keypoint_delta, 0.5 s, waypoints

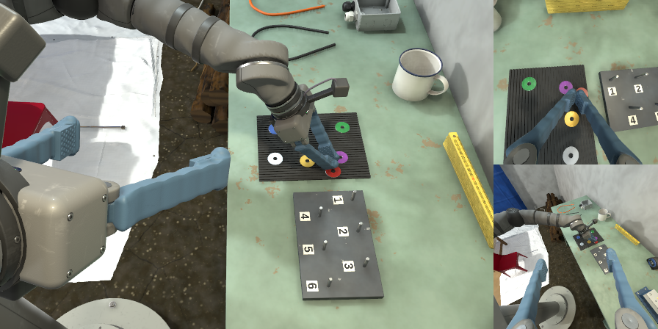R -99 279 212, 25 62 74, 95 -3 -30, 124. L 138 671 483, 52 85 -12, -23 0 -97, 0. Camera 692, -3 82 58, 100 3 0

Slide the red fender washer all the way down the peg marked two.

R500500500 L504504496501501497502501506
